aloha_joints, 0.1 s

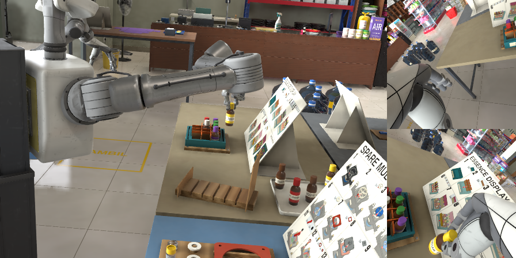R joints 94 55 -83 111 64 -72 80, 694 -100 214, 0 0 -100, 100 6 0, 7, tips 16 34 134, 17 65 135, 8 49 68, -12 47 60. L joints 2 74 35 133 78 -98 33, 453 500 246, 0 0 -100, -100 0 0, 104, tips 9 10 133, 25 -112 135, 7 -113 135, -11 -113 131. Torso joints 627. Base. Camera -430 -1271 655, 60 74 -32, 79 -61 7
[0.029, 1.284, 0.603, 2.314, 1.370, -1.704, 0.571, 1.00, 0.009, 0.010, 0.133, 0.025, -0.112, 0.135, 0.007, -0.113, 0.135, -0.011, -0.113, 0.131, 1.643, 0.952, -1.444, 1.940, 1.125, -1.250, 1.391, 0.07, 0.016, 0.034, 0.134, 0.017, 0.065, 0.135, 0.008, 0.049, 0.068, -0.012, 0.047, 0.060, 0.627, 0.000, 0.000, 0.000]

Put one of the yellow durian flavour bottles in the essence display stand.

[0.030, 1.285, 0.605, 2.313, 1.372, -1.705, 0.572, 1.00, 0.009, 0.010, 0.133, 0.025, -0.112, 0.135, 0.007, -0.113, 0.135, -0.011, -0.113, 0.131, 1.674, 0.817, -1.462, 1.858, 1.111, -1.262, 1.437, 0.00, 0.016, 0.048, 0.130, 0.019, 0.050, 0.130, 0.007, 0.049, 0.068, -0.012, 0.047, 0.060, 0.627, 0.000, 0.000, 0.000]
